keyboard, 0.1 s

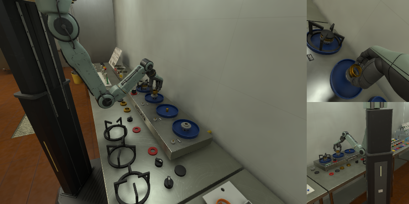R 30 452 1009, 0 100 1, 64 0 77, 45, tips 20 23 149, 31 88 150, 8 87 150, -14 51 68. Base. Camera 603, 2 48 88, 100 -4 0

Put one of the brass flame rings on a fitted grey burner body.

> f1 x15
